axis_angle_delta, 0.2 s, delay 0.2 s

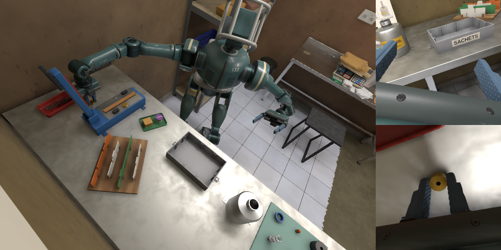R 456 -625 821, 0 0 -100, -90 44 0, 24. L 382 272 946, 75 -66 -6, -62 -66 -42, 110. Base. Camera 982 -134 1585, -59 3 -81, -21 96 19

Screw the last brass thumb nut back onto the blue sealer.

right position: 0.1 0.0 2.3; rotation: 0.00 0.01 1.00 5.3; gripper: 0.0
left position: 0.0 0.0 0.0
base: 0.0 0.0 0.0
